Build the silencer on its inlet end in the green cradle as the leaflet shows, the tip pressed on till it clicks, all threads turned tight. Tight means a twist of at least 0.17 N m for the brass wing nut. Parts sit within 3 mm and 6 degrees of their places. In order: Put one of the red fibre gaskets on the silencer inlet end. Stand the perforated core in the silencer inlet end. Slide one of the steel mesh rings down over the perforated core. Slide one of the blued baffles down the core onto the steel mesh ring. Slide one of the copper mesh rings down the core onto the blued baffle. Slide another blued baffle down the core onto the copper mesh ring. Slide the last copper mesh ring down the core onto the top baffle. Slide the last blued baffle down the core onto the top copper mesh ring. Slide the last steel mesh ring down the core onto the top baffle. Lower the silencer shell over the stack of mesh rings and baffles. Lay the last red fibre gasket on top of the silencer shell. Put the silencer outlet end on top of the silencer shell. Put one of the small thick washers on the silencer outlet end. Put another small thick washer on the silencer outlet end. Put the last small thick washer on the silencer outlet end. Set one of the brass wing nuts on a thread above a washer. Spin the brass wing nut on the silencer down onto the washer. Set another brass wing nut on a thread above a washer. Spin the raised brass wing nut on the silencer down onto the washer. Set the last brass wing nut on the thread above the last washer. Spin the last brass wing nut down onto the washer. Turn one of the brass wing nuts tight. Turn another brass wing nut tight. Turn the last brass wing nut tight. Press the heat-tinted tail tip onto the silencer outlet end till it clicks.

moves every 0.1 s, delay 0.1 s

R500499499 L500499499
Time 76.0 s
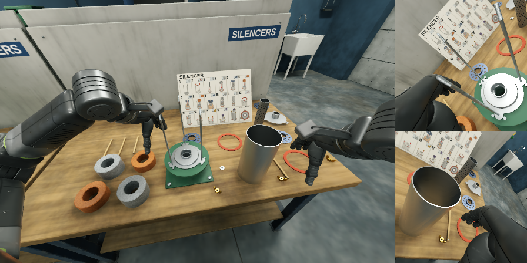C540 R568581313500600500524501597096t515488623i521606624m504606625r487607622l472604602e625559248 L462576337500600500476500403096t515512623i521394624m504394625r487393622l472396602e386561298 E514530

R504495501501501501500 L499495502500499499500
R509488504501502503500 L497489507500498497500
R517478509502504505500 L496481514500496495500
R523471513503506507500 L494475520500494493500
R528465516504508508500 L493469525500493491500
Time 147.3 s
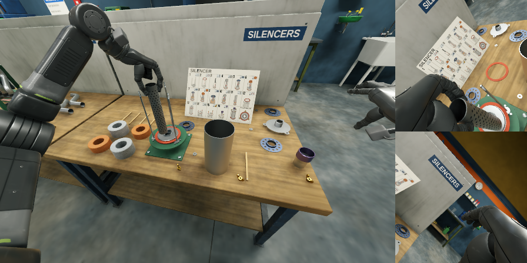C540 R624563348524568569501429570096t515488623i521606624m504606625r487607622l472604602e632550222 L457551376501600499431500427032t516480624i523433626m506433625r490457556l478458551e401546309 E514530

L503501509
L501499502
hold
hold
hold
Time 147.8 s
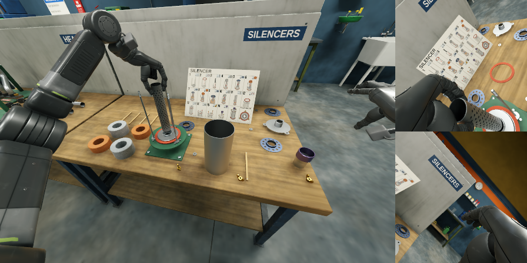C540 R624562348524568569501429570096t515488623i521606624m504606625r487607622l472604602e632550222 L459553381501600500431500428032t516480624i523433626m506433625r490457556l478458551e405546311 E514530

hold
Ll501501502
Li499511497
Ll501501502
Ll501502501
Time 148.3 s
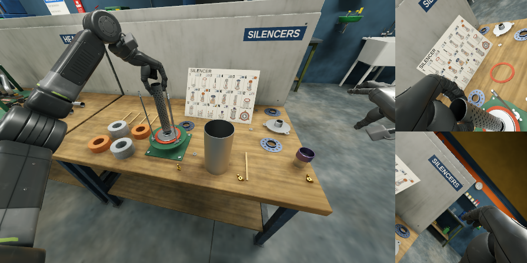C540 R624563348524568569501429570096t515488623i521606624m504606625r487607622l472604602e632550222 L459553381501600500431500428032t516480624i523432626m506433625r490457556l479459552e405546311 E514530

hold
Ll501502501
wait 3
L499502499
L499506500500500501500
L499507500
L500506499
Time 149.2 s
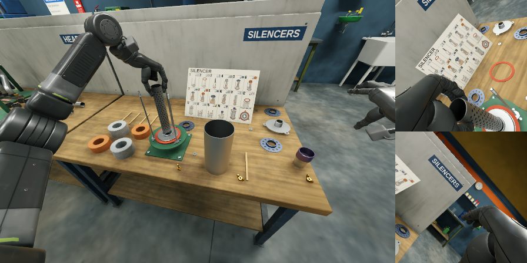C540 R624563348524568569501429570096t515488623i521606624m504606625r487607622l472604602e632550222 L458555382500600500431500428032t516480624i524432626m506433625r490457556l479462553e405548311 E514530

hold
hold
hold
hold
hold
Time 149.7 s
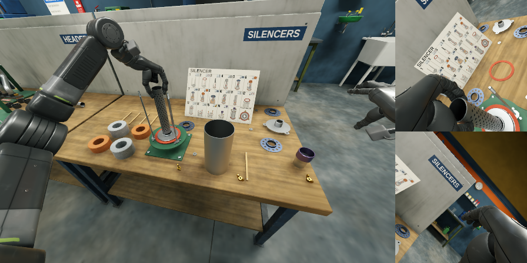C540 R624563348524568569501429570096t515488623i521606624m504606625r487607622l472604602e632550222 L458556382500600500431500428032t516480624i524432626m506433625r490457556l479462553e404548311 E514530

L500498499
hold
L500498499
hold
hold
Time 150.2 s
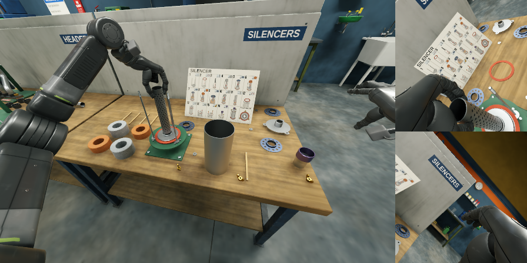C540 R624563348524568569501429570096t515488623i521606624m504606625r487607622l472604602e632550222 L459556382500600500431500428032t516480624i524432626m506433625r490457556l479462553e404548311 E514530

L500500499
L500502499
L499503499
L499503499
L499504498
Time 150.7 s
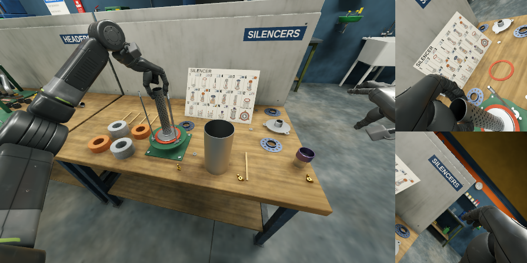C540 R624563348524568569501429570096t515488623i521606624m504606625r487607622l472604602e632550222 L459558382500600500431500428032t516480624i524432626m506433625r490457556l479462553e404549311 E514530

L500504498
L500503499
L499503499
L499504499
L499504499
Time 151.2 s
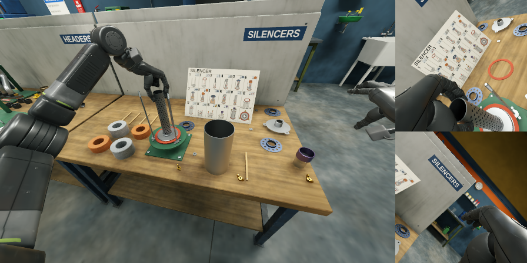C540 R624563348524568569501429570096t515488623i521606624m504606625r487607622l472604602e632550222 L459561382500600500431500428032t516480624i524432626m506433625r490457556l479462553e403551310 E514530

L499502499
L499500499
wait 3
L500500499t501484496i499509498m500506498l500501501
Lt500494499i500503499m500502499l500500501
Lt500501500i500499500m500499500l500499500
Lt500501500i500499500m500499500l500499499
Lt500501500i500498500m500498500
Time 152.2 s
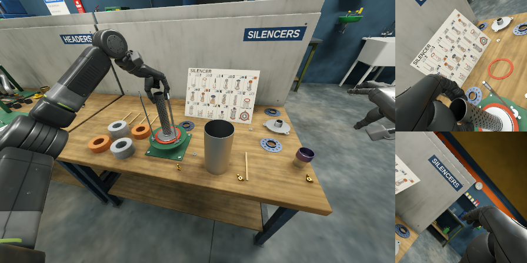C540 R624563349524568569501429570096t515488623i521606624m504606625r487607622l472604602e632550222 L459562382500600500431500428036t516482624i524431626m506432625r490457556l478461553e403552310 E514530

Lt500502500i500497500m500498500
Lt500505500i500493500m500493500r500501502l501500501
Lt500507500i500491500m500490500l501501502
Lt500504500r500502506l500499504
L499498499t499500500r500501504l500500504
Lt500498500
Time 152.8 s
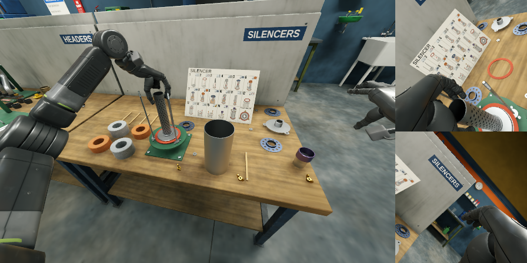C540 R624563348524568569501429570096t515488623i521606624m504606625r487607622l472604602e632550222 L459562382500600500431500428052t515488624i524421626m506421625r490459560l478461556e403552310 E514530

Lr500500502l501500502
hold
Lr500500502l501500502
Lr500500502l500500501
Lr500500502
L500495499r500500502
L499489499
L499481499r500501501
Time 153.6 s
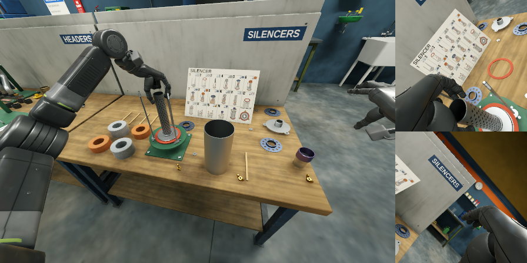C540 R624563348524568569501429570096t515488623i521606624m504606625r487607622l472604602e632550222 L459561382500600500431500428051t515486624i524421626m506421625r490459565l478461559e403551310 E514530

L499474498
L500470498
L500469498501500500500
L500473499
L499479499
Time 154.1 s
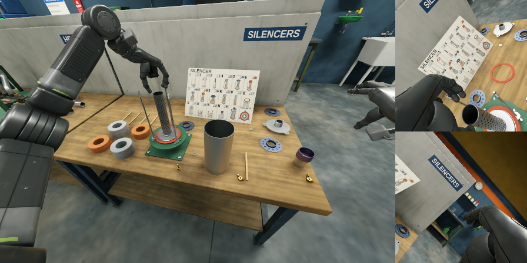C540 R624563348524568569501429570096t515488623i521606624m504606625r487607622l472604602e632550222 L459548382500600500431500428051t515486624i524421626m506421625r490460566l479461559e408543312 E514530

L499487499
L499493499
hold
hold
hold
